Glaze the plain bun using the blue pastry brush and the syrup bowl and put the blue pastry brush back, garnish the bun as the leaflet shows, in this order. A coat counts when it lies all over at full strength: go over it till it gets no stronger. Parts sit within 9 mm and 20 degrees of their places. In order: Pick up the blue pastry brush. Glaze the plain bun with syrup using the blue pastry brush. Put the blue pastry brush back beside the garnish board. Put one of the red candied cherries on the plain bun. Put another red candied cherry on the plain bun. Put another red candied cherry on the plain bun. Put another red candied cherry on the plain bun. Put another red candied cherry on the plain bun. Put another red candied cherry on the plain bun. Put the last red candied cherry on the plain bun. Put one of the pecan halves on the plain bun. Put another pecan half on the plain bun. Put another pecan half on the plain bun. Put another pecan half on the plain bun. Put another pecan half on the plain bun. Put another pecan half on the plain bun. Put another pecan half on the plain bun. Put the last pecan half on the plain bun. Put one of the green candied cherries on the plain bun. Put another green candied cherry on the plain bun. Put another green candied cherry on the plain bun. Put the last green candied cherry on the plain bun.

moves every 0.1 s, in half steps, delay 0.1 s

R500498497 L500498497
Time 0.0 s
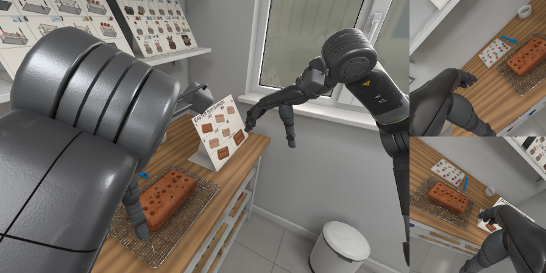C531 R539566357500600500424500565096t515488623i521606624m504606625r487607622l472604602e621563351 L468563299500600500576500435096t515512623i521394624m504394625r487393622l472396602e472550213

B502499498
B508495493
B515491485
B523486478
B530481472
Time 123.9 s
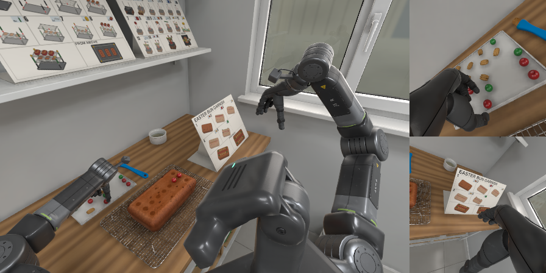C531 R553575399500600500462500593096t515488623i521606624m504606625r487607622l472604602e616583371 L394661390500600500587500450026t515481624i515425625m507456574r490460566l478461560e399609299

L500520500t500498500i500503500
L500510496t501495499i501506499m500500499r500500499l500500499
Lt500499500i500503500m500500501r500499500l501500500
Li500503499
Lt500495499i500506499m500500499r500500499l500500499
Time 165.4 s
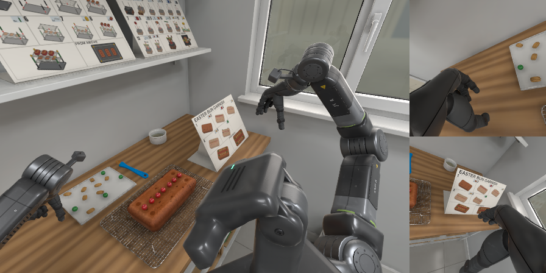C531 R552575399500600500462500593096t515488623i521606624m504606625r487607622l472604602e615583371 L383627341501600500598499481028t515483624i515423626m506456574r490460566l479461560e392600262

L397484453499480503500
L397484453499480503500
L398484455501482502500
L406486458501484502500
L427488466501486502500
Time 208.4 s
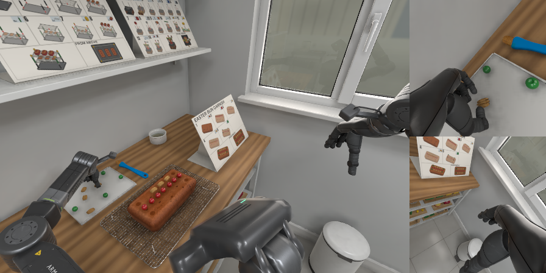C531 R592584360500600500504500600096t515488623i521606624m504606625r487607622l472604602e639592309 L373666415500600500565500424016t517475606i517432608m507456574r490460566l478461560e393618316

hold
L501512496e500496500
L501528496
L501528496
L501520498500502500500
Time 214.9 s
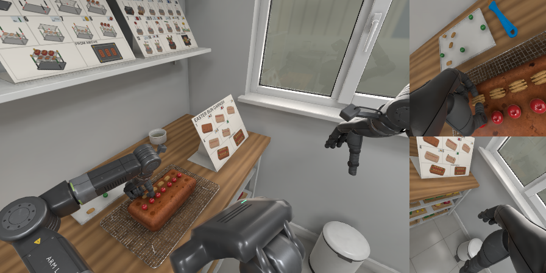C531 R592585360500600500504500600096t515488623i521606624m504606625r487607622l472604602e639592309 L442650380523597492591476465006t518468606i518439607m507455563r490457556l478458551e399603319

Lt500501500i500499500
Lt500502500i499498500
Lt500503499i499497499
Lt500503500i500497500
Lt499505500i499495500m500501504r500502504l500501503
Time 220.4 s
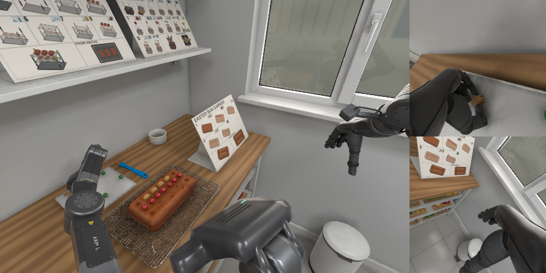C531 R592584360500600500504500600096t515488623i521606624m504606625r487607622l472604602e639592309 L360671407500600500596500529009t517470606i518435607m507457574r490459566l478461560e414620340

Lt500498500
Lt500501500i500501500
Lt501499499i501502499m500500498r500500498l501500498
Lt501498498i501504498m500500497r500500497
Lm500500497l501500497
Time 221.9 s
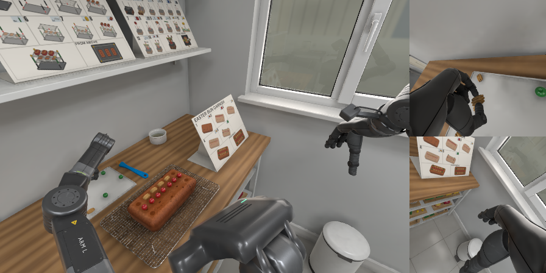C531 R592584360500600500504500600096t515488623i521606624m504606625r487607622l472604602e639592308 L373654406496600499598504521005t518468606i518439608m507457564r491459557l479460552e408608332

L603442490499520507500e501460483
L605448487498520509500e510464495
L610452488498518509500e517466499
L610462488498520509500
L613474488498520509500
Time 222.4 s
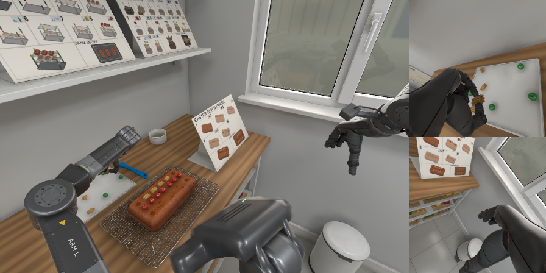C531 R592584360500600500504500600096t515488623i521606624m504606625r487607622l472604602e639592309 L399640403487599500599513504006t518468606i518439608m507456563r490458556l478459551e408598328

L616482491501520508500
L617492489501522508500e541466517
L615496488501522508500e550460519
L617496487501520508500e556462521
L614498487501520508500e564460520
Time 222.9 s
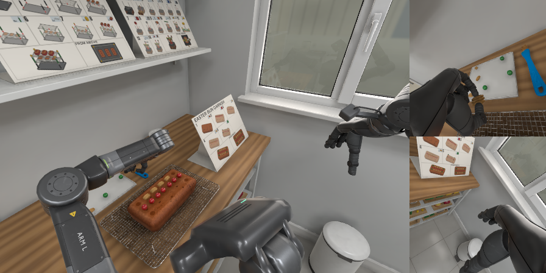C531 R592585360500600500504500600096t515488623i521606624m504606625r487607622l472604602e638592309 L429637401478598503596522485006t518468606i518439608m507456563r490458556l478459551e417590332

L614500487502522510500e568466522
L615498488502522510500e577464518
L613500488502520507500e581468519
L605508487502518507500e574482521
L584528488503516505500e560502525
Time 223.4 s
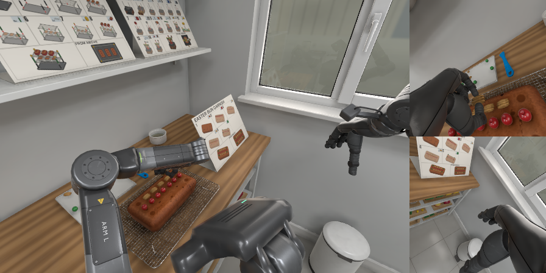C531 R592585360500600500504500600096t515488623i521606624m504606625r487607622l472604602e638592309 L459637398471595510589531468006t518468606i518439608m507456563r490458556l478459551e436581337

L555544491502512504500
L524540497
L506526500
hold
L498502496
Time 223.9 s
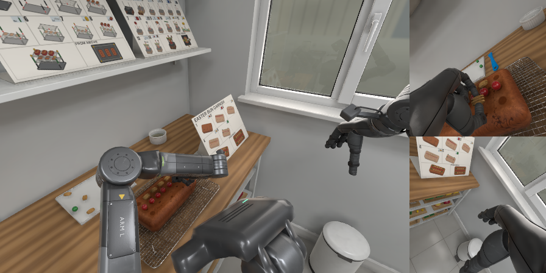C531 R592585360500600500504500600096t515488623i521606624m504606625r487607622l472604602e638592309 L473645397468594514585534461006t518468606i518439608m507456563r490458556l478459551e445583342

hold
L498498499
hold
L498508499500496497500
L498518499498490493500
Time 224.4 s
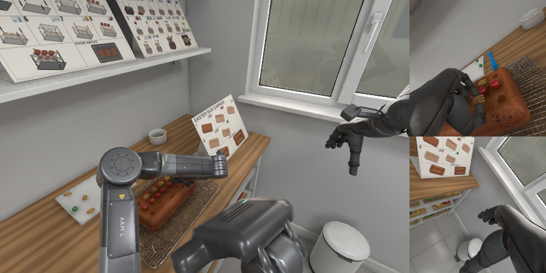C531 R592585360500600500504500600096t515488623i521606624m504606625r487607622l472604602e639592309 L473646397469594514585534461006t518468606i518439608m507456563r490458556l478459551e445583342

L498520499
L496516499500496497500
L497508497
hold
hold
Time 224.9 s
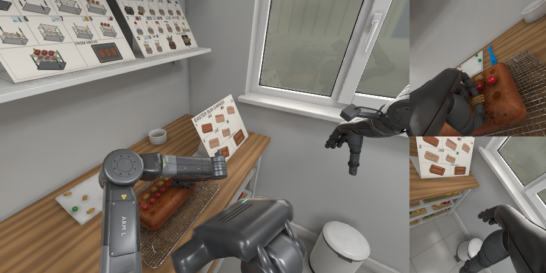C531 R592585360500600500504500600096t515488623i521606624m504606625r487607622l472604602e639592309 L473650397471595511588531465006t518468606i518439608m507456563r490458556l478459551e445586344

hold
hold
L496500499
hold
L496500499
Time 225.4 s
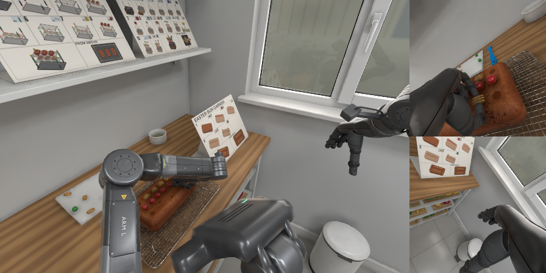C531 R592585360500600500504500600096t515488623i521606624m504606625r487607622l472604602e639592309 L473650397471595511588531465006t518468606i518439608m507456563r490458556l478459551e445586344

hold
hold
Lt500498499i501503499r500499500
Lt500499500i500501500r500499500
Lt500501500i500499500r500501500
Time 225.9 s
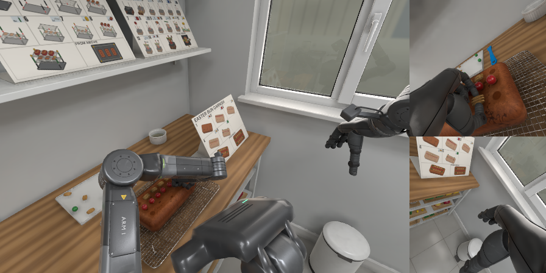C531 R592585360500600500504500600096t515488623i521606624m504606625r487607622l472604602e639592309 L472650397471595511588531465006t518468606i518439608m507456563r490458556l478459551e445586344

Lt500502500i499498500r500501500
Lt500503500i500498500
Lt500503500i500498500
Lt499506500i499495499m500501503r500501502l500501501
Lt499507500m500500506r500501504l501503503
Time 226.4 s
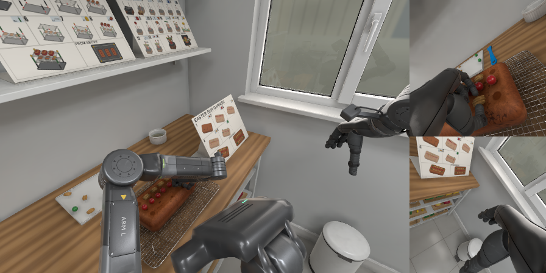C531 R592585360500600500504500600096t515488623i521606624m504606625r487607622l472604602e639592309 L472650397471595511588531465010t518471606i518436608m507456563r490459556l478459551e445586344

Lm500501507l501502505
Lm499500506r500500506
L498492499m499500505
L498478499r500500504l500500502
L490458497500498500500t500498500m500500502l500500502e495478485
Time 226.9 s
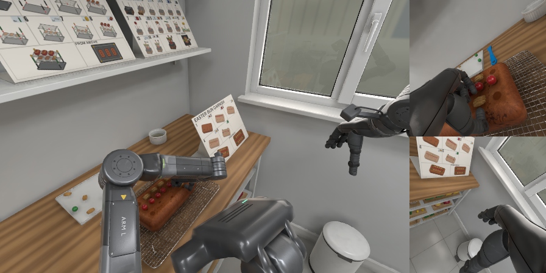C531 R592585360500600500504500600096t515488623i521606624m504606625r487607622l472604602e639592309 L472650397471595511588531465018t517477606i517432607m506457572r490460563l479461556e445586344

L470436498500494497500r500500502e493456468
L444432497500486494500l500500502e480456462
L415454498498478493500t500499500e456478468
L393482498497472492500e440502478
L385494499498468490500e437512481
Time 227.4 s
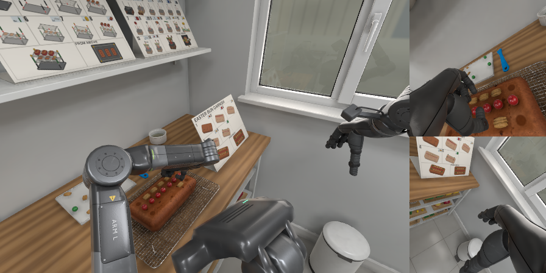C531 R593584360500600500504500600096t515488623i521606624m504606625r487607622l472604602e638592309 L462637397473596508592528473016t517475606i517432607m506457574r490460566l478461559e440578336

L386498498499468492500e439516479
L388498496499470492500e443518480
L388498496499470492500e446520480
L388496496501470490500e445528482
L388502496502470491500e452530485
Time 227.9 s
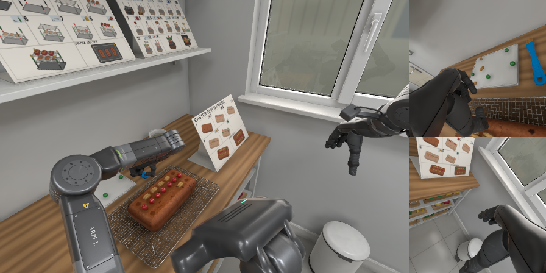C531 R592585360500600500504500600096t515488623i521606624m504606625r487607622l472604602e639592309 L432637396481598500598519500016t517475606i517432607m506457574r490460566l478461559e424582331

L386510498502470491500e459528486
L389516497501470493500e468526491
L390524496504470493500e470530495
L396534495504472493500e474534499
L399544495504472493500
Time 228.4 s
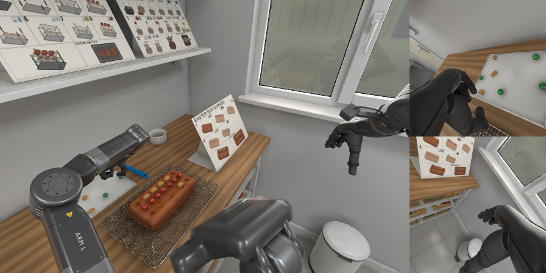C531 R592584360500600500504500600096t515488623i521606624m504606625r487607622l472604602e639592309 L403640396490599497596510527016t517475606i517432607m506457574r490460566l478461559e413590328

L403550496504474493500
L406556496505474494500e480558512
L409558496504474495500e489560517
L416562494504476495500
L433556495505482497500
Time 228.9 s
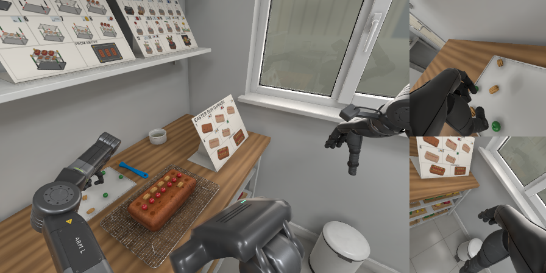C531 R592585360500600500504500600096t515488623i521606624m504606625r487607622l472604602e639593309 L377655396498600498587503550016t517475606i517432607m506457574r490460566l478461559e408603330

L461548496504490498500e497544513
L486532498
L497514497
hold
hold
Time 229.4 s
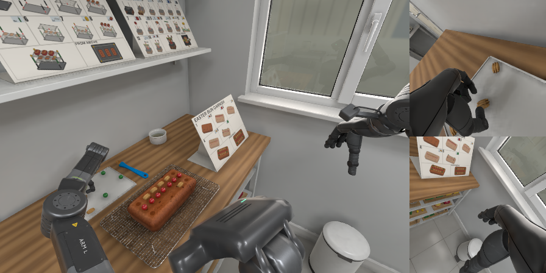C531 R592584360500600500504500600096t515488623i521606624m504606625r487607622l472604602e639592309 L368666395500600500582500557016t517475606i517432607m506457574r490460566l478461559e407612333

hold
hold
L503496500
L504494498
hold
